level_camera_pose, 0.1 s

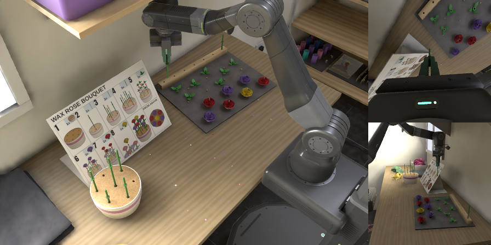R -67 886 1084, 0 100 0, 100 0 7, 5. Base. Camera 1988, 0 76 65, 100 0 0
R483721521500600500600500507005 B500500500

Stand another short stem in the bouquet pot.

R477719509500600500600500507004
